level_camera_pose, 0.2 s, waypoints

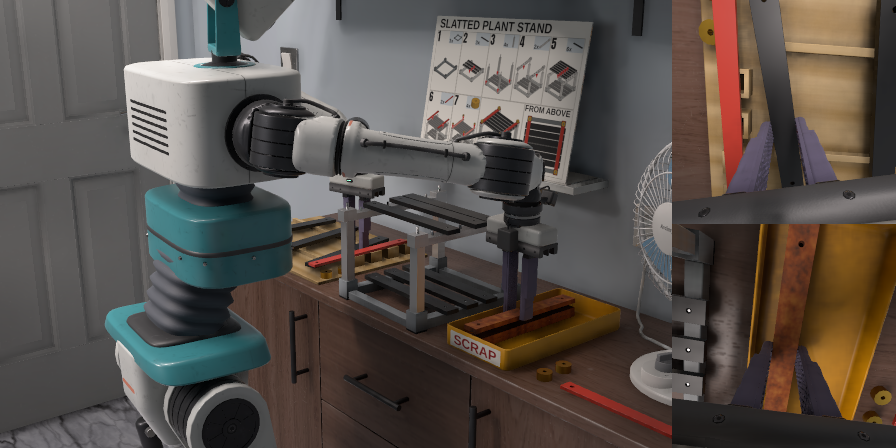R 319 597 1511, 0 100 0, 58 0 -81, 29. L 38 606 1974, 0 100 0, -75 0 67, 29. Base. Camera 642, -1 27 96, 100 2 0
R580649628500600500558500419029 L510651744500600500425500567029 B500500500

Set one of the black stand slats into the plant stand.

R580651627500600500558500419000 L510650744500600500426501567000 B500500501
